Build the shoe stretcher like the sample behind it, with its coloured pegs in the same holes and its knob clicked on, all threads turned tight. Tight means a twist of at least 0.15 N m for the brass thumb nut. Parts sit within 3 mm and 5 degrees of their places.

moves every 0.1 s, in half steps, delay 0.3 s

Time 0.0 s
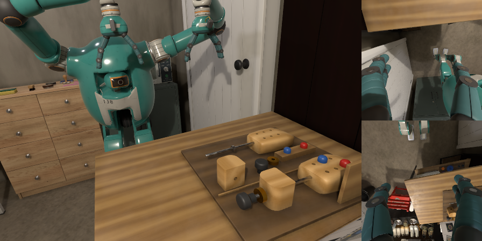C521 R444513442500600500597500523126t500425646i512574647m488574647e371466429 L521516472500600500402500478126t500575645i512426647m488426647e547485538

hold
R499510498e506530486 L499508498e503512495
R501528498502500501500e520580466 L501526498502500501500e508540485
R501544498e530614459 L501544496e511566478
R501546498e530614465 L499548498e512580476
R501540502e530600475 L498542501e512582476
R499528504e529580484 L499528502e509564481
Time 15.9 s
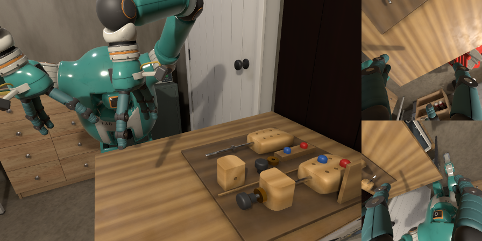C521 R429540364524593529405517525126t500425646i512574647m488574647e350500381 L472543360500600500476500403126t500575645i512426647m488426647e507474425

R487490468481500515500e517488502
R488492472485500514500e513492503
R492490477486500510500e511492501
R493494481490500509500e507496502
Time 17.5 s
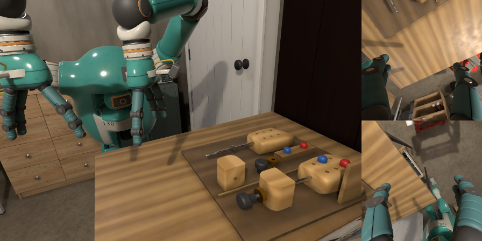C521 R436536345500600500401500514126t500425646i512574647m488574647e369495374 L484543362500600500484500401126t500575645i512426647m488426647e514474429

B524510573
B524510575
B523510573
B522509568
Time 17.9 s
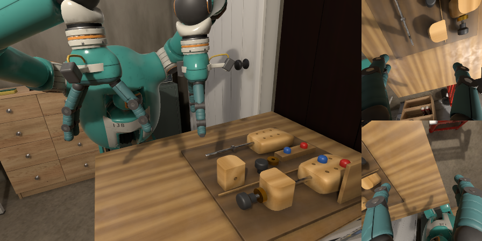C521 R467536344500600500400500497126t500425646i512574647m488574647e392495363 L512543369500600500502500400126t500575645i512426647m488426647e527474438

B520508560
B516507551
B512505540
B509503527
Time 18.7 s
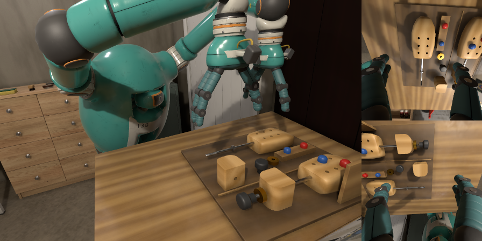C521 R523537356500600500406500465126t500425646i512574647m488574647e450495350 L557543394499600500533500406126t500575645i512426647m488426647e551474467

hold
hold
hold
hold
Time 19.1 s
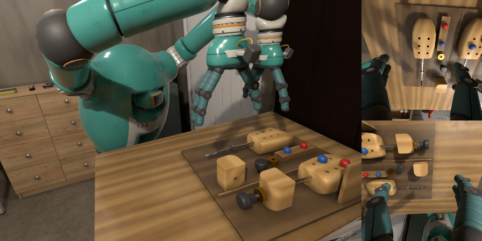C521 R523537356500600500406500465126t500425646i512574647m488574647e450495350 L557543394499600500533500406126t500575645i512426647m488426647e551474467

R500508500t500506500i500494500m500494500 L500508500t500494500i500506500m500506500
R500518500t500512500i500488500m500488500 L502518499t500488500i500512500m500512500
R502534499t500511500i500489500m500489500 L502534499t500489500i500512500m500512500
R502548499t500509499i500490499m500490499 L501548498t500491500i500511500m500511500
R502556499t500507500i500489500m500489500 L501554498t500493500i500504500m500504500
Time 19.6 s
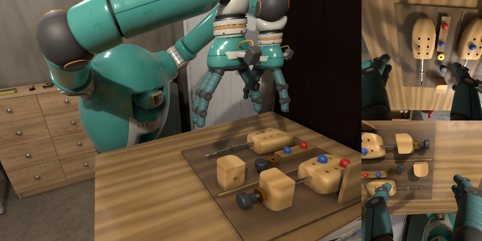C521 R523538356500600500406500465118t500431646i512567647m488567647e450496349 L557545394499600500533500406119t500569646i512433647m488433647e551475467

R502556499t500506500i500489500m500489500 L501556498498498501500i500504500m500504500
R502556499t500506500i500488500m500488500 L501554498t500497502i500507501m500507501
R502552499t500507500i500496500m500496500 L501552498t500503500i500502500m500502500
R500540500t500507500i500496500m500496500 L501538498t500499500i500502500m500502500
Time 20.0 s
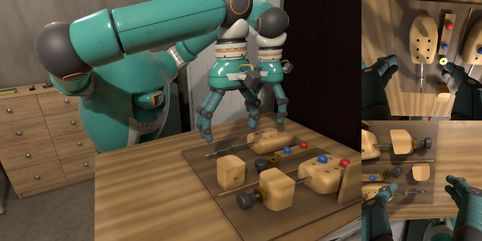C521 R523550356500600500406500465094t500442646i512553647m488553647e449502347 L557556394499600500534500406099t500558646i512442647m488442647e554479465

R500524500t500508500i500496500m500496500 L502524499t500482500i500513500m500513500
R500510500t500501500 L500510500t500498499i500499499m500499499
Rt500514499i500486499m500486499
Rt500503500i500499500m500499500
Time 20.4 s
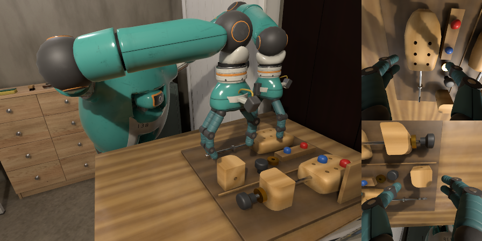C521 R523558356500600500406500465079t500450646i512546647m488546647e449506346 L558564393499600500534500406089t500554647i512448647m488448647e555483464

Ri500499500m500499500
R500500500t500497500i500505500m500505500
L500502500
R500508500 L500510500
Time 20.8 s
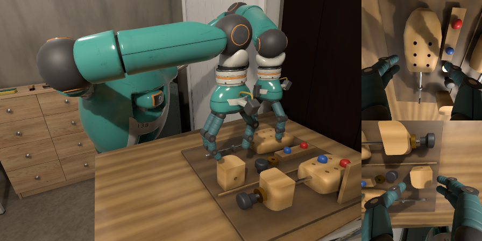C521 R523559356500600500406500465067t500456646i512541647m488541647e449506346 L558565393499600500534500406094t500557646i512445646m488445646e555483464

R500520500 L501520502502500499500
R500534500500498500500i500501500m500501500 L502532501e499510488
R500544500 L502542499502500501500e500516485
R500540500 L500538500
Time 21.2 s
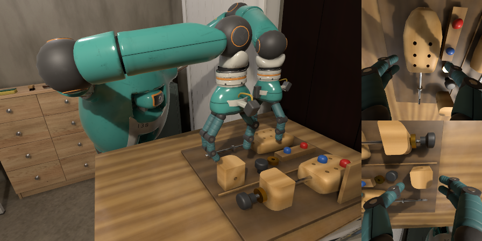C521 R523561356500600500406500465071t500455646i512543646m488543646e449507346 L558567393499600500534500406095t500557646i512445646m488445646e555484463

R500526500 L500526500
R500514500 L500512500
L500506500
hold
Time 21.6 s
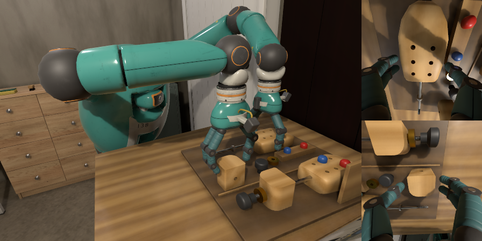C521 R523568356500600501407500464071t500455646i512544646m488544646e449510345 L558574393499600501534502406095t500557646i512445646m488445646e555487461

hold
Rt500505500i500495500m500495500 Lt500496500i500506500m500506500
R499498498 L501508502
Rt500505500i500495500m500495500 Lt500496500i500506500m500506500
R501500498t500505500i500495500m500495500 Lt500496500i500506500m500506500
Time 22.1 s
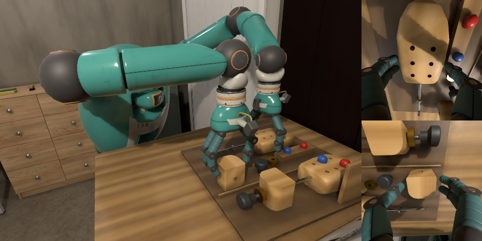C521 R523569356500600500407500464071t500455646i512544646m488544646e449511345 L558575393499600500534500406095t500556645i512445646m488445646e556487461

Rt500505500i500495500m500495500 Lt500495500i500501500m500506500
Rt500505500i500495500m500495500 Lt500494500m500506500
Rt500505500i500495500m500495500 Lt500493500m500506500
Rt500500499i500499500m500495500 Lt500493501m500501501
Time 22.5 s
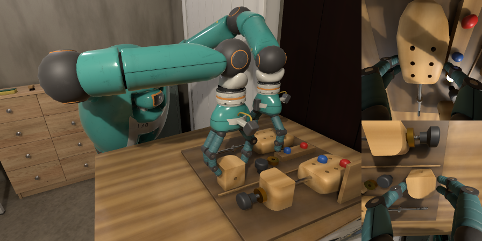C521 R523569356500600500407500464058t500462646i512537646m488537646e449511345 L558575393499600500534500406087t500556645i512451646m488453646e556487461

Rt500508498i500495499m500495499 Lt500493501
R500498500t500524493i500483496m500484496 Lt500493501m500499500
R500492500t500537486i500472492m500473492 Lt500492501
R498482501t500539484i500470491m500470491
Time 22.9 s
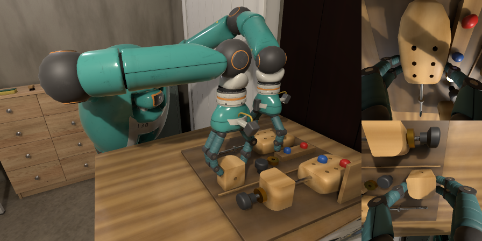C521 R523569356500600500407500464053t500463645i512535647m488534647e449511345 L558575393499600500534500406083t500553645i512451646m488456647e556487461

R495468504500490500500t500539484i500468490m500468490
R488458508500476500500 Lt500497500i500501500
R471462514500450500500 Lt500482499i500513500m500512499
R457472524500426500500 Lt500466495i500525498m500525497
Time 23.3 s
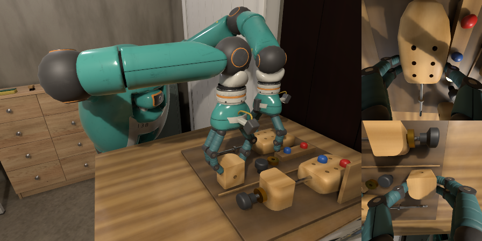C521 R523566356500600500407500464049t500467645i512534646m488533646e448509345 L558575393499600499534500406082t500552645i512451646m488455647e556487461

R448484531500408500500 Lt500455489i500533495m500532493
R446492538501398502500e461494486 Lm500531494
R448504543501394502500e466498489 Lt500454488i500533494m500533493
R455510548501394502500e473502491
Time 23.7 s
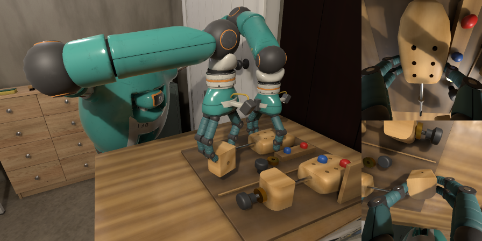C521 R516559360501600500431500428049t500467645i512533646m488533646e441507343 L558575393499600500534500406076t500549645i512454646m488458646e556487461

R463518545501406502500 Li500534494
R474522540501424502500
R487528528502450501500
R498530515502474499500
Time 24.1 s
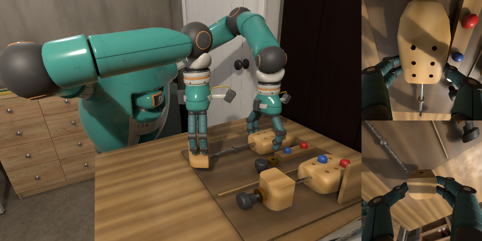C521 R506560368500600500493500400049t500467645i512533646m488533646e436507341 L558575393499600500534500406075t500548645i512454646m488458647e556487461

R504524507500490500500
R505516503
hold
R500502500
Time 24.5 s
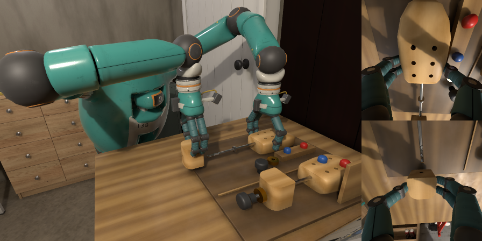C521 R503565374500600500533500406049t500467645i512533646m488533646e436510340 L558575393499600500534501406075t500548645i512454646m488458647e556487461

R500500500
hold
hold
R506502498500498500500
R512504497498498501500
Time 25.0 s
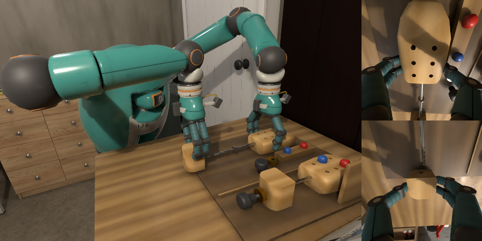C521 R503567374500600500534500406049t500467645i512533646m488533646e436511340 L558575393499600500534501406075t500548645i512454646m488458647e556487461

R516506498498498501500
R518506499498498499500
R517504502
R514502505
R512500505
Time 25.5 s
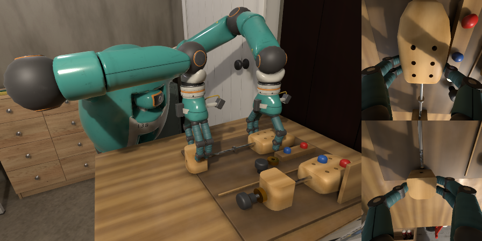C521 R505568374500600499535499406049t500467645i512533646m488533646e438512341 L558575393499600500534501406075t500548645i512454646m488458647e556487461

R509500504
hold
R502500501
hold
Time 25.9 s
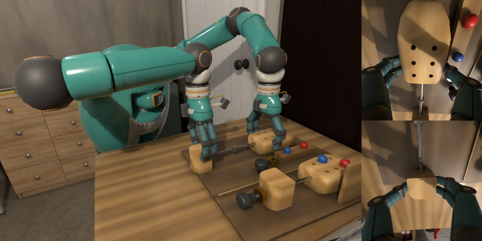C521 R508569375500600499536498407049t500467645i512533646m488533646e441512342 L558575393499600500534501406075t500548645i512454646m488458647e556487461

hold
R507500502
R514500505
R521500507
R524500510
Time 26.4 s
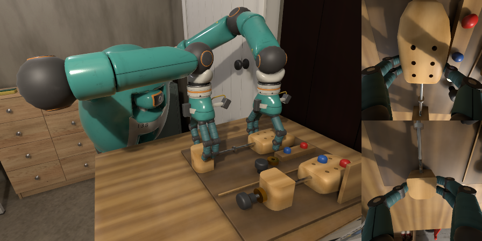C521 R509569375501600499535498407049t500467645i512533646m488533646e442512342 L558575393499600500534501406075t500548645i512454646m488458647e556487461

R524500510
R521502507
R516502506
R511500503
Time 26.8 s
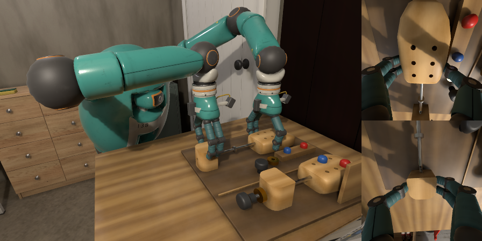C521 R513569376500600499536499407049t500467645i512533646m488533646e446513343 L558575393499600500534501406075t500548645i512454646m488458647e556487461

hold
hold
hold
R509500504
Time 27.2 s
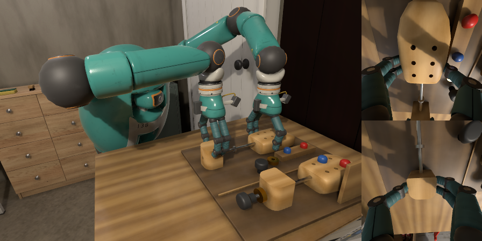C521 R516569378500600499536499407049t500467645i512533646m488533646e449513345 L558575393499600500534501406075t500548645i512454646m488458647e556487461

R519500507
R532500512
R539500514
R540500516
R535500513
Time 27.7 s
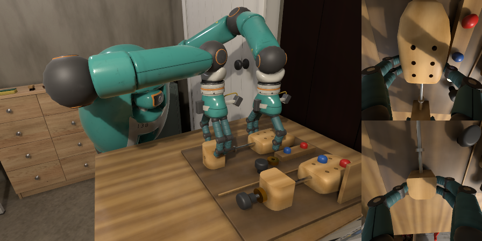C521 R519569379500600499536499407049t500467645i512533646m488533646e452513347 L558575393499600501534501406075t500548645i512454646m488458647e556487461

R523500508
R513500503
R507500502
hold
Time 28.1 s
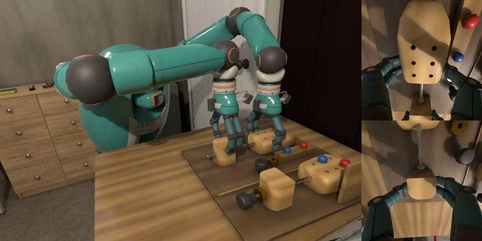C521 R526569382500600499536499407049t500467645i512533646m488533646e459513351 L558575393499600501534501406075t500548645i512454646m488458647e556487461

hold
Rt500520495i500483497m500483497
R502498499t500499500i500499500m500499500
Rt500499500i500501500m500501500
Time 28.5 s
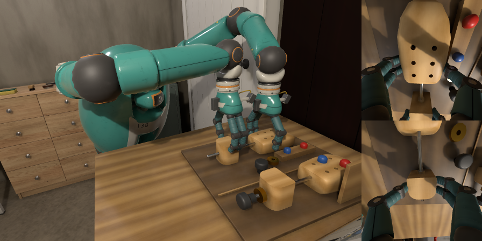C521 R527569382500600499536499407051t500466645i512534646m488534647e459513351 L558575393499600501534501406075t500548645i512454646m488458647e556487461

R500496500t500498500i500503500m500503500
R500488500t500498500i500504500m500504500
R500478500t500493500i500507500m500507500
R500474500i500505500 L499506498
R500474500 L499506496
R500484500
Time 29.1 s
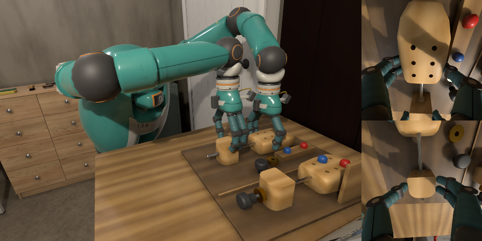C521 R528566382501600499536498407059t500462645i512538647m488538647e459512351 L558575393499600501534501406075t500548645i512454646m488458647e556487461

Rt500499501i500501500 Lt500456489i500535493m500535492
hold
hold
hold
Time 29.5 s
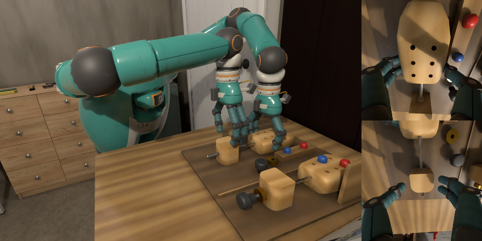C521 R527562382500600499536498407068t500457645i512541646m488542647e459510352 L558575393499600501534502406075t500547645i512454646m488457647e555488460

hold
hold
R501502498
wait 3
R501494498500502500500t500508500i500492500m500492500 L498504499
R502488493500506500500t500512500i500488500m500488500
R505482482500518500500t500512500i500488500m500488500
R509480471500530500500t500504499i500497500m500497500e496482501 L498502499
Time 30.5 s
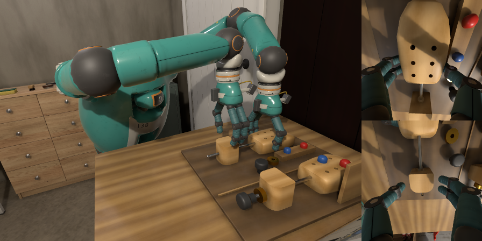C521 R528563382500600499535499406067t500457646i512542646m488542647e459510352 L558575393499600501534502406075t500547645i512454646m488457647e555488460

R512480461500542500500t500517495i500487497m500487497
R514484455499550498500t500504499i500498499m500498499 L499500498499500502500
R517486450501552498500t500515496i500489497m500488497
R517486448501554498500t500495502i500502501m500502501
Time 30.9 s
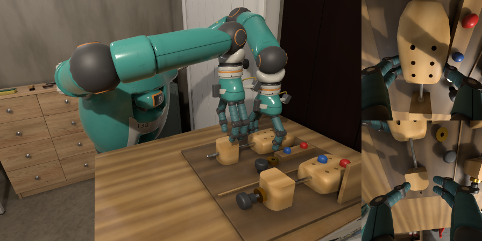C521 R529559377500600498519499402045t500469645i512531646m488531647e459507352 L558575393499600501534502406075t500547645i512454646m488457647e555488460

R517486450500554500500i500502502 L498498499
R516488452500554500500
R517488456499554498500i500502501m500502501 L499496498
R517490464499554498500
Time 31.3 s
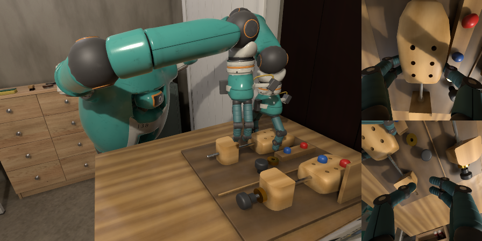C521 R532556368501600499484499401025t500480643i512523645m488523645e459506352 L558575393498600501534502406075t500547645i512454646m488457647e556488461

R519498480500552500500 L500496500499500502500
R524504498500552500500 L500494500
R525508510499554498500
R526510518499554498500 L500494500
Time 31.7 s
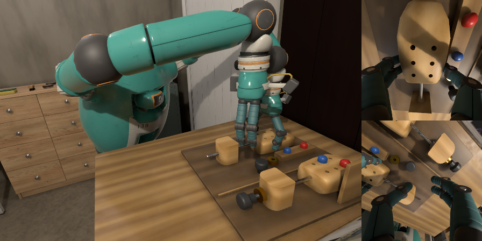C521 R536553358500600500442500419038t500472645i512527647m488527647e463505355 L558575392498600501534502406075t500547645i512454646m488457647e556488461

R526512520500554500500
R527512522500554500500 L500494500
R527512522499554498500 L500492500499500502500
R524512520499554498500 L500490500
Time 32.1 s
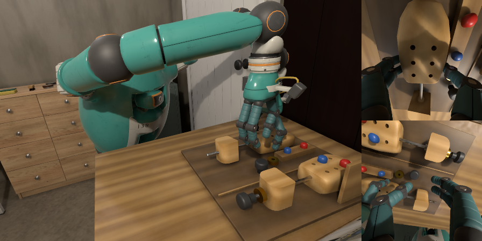C521 R542555360500600500415500448038t500472645i512527647m488527647e468506360 L558574393497600500534501406075t500547645i512454646m488457647e556488461

R524512520500554500500 L499484502
R526512520500554500500 L499478502499500502500
R526512520500554500500 L500482506
R526512520500552500500 L499490511499500502500
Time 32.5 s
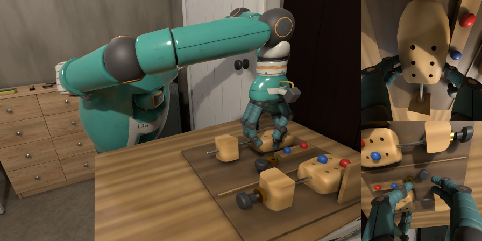C521 R548558365501600500401501486038t500472645i512527647m488527647e473507365 L558573393496600500534501406075t500547645i512454646m488457647e556487462

R524512520499550498500 L495496514499500502500
R521510517499546498500 L496496516497502503500
R515506510502532499500 L497496518497502505500
R510504508502520499500 L497494518
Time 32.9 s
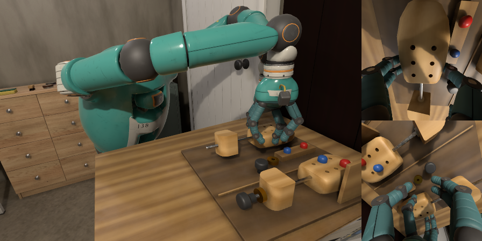C521 R553561369500600500403500526038t500472645i512527647m488527647e479509372 L557570394495600499534501406075t500547645i512454646m488457647e557486465

L495496518499500504500
R501500502 L494494516497502505500
L495494514
L499496511
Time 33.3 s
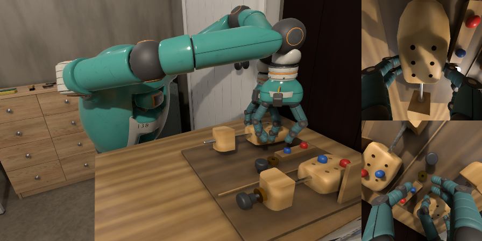C521 R556562371500600501411500546038t500472645i512527647m488527647e481509375 L556569398492600497533500406075t500547645i512454646m488457647e559485469

L500500508499500502500
L499504504
hold
L498500501
